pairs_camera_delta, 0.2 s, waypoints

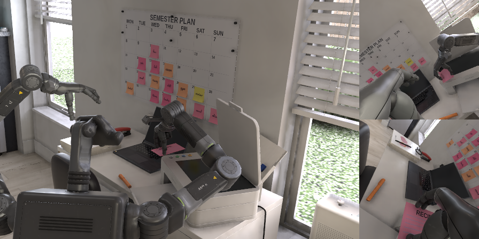R -77 121 1550, 0 94 35, -36 -32 88, 59, tips 16 9 125, 24 80 126, 6 86 126, -10 42 56, -22 41 51. L -351 -39 1372, 32 80 50, -73 55 -41, 96, tips 15 12 123, 21 -106 124, 4 -106 125, -13 -107 122, -28 -104 102. Camera 794, 5 -95 -31

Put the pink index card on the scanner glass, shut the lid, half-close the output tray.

R: position x=+49 y=+12 z=-26 rotation rx=-0.6 ry=+3.8 rz=+1.2 grip=-15 thumb thumb_x=+0 thumb_y=+11 thumb_z=+0 index index_x=+0 index_y=-2 index_z=+0 middle middle_x=+0 middle_y=-8 middle_z=-1 ring ring_x=+0 ring_y=+0 ring_z=+0 little little_x=+0 little_y=+0 little_z=+0 | L: position x=+0 y=+0 z=+0 rotation rx=+0.0 ry=+0.0 rz=-0.1
